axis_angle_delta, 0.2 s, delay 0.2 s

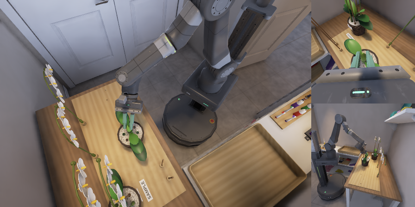R 604 -162 222, 63 39 -67, 52 -85 0, 17. Base. Camera 708 57 874, -37 -26 -89, -62 79 2

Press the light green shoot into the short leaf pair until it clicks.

position: 0.0 0.1 -1.6; rotation: -0.72 0.62 0.31 0.1; gripper: 0.0
base: 0.0 0.0 0.0
